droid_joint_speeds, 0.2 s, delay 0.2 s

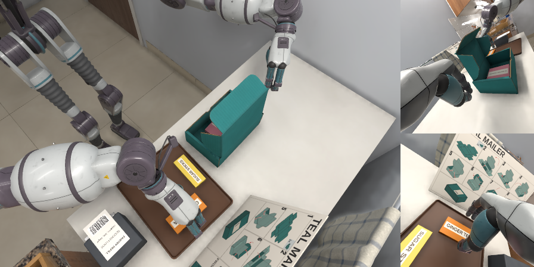R joints 66 39 -58 93 27 -75 61, 807 -212 71, 1 0 -100, 97 -24 1, 76, tips 22 9 153, 30 106 154, 6 106 154. L joints 53 29 -9 70 83 -78 -65, 815 293 113, 17 -33 -93, -41 83 -37, 0, tips 21 -50 153, 30 -64 155, 6 -63 154. Torso joints 515. Base. Camera 915 -289 820, -25 37 -89, 83 55 0

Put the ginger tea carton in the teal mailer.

[-0.07, -0.04, -0.01, -0.09, -0.08, 0.10, 0.02, 0.43, 0.000, 0.027, 0.000, 0.000, -0.031, 0.000, 0.000, -0.026, 0.000, 0.00, 0.00, 0.00, -0.01, 0.00, 0.00, -0.01, 1.00, 0.000, 0.000, 0.000, 0.000, 0.000, 0.000, 0.000, 0.000, 0.000, 0.000, 0.000, 0.000, 0.00]
